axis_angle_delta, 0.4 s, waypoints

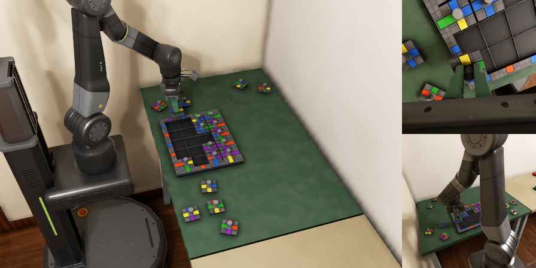R 388 101 87, 7 -6 -100, -34 -94 3, 14. Base. Camera 143 -1078 1079, 20 70 -69, 96 -28 0

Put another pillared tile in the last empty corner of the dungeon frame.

position: -2.5 -2.0 -3.2; rotation: -0.15 0.04 0.99 4.4; gripper: 0.9
base: 0.0 0.0 0.0
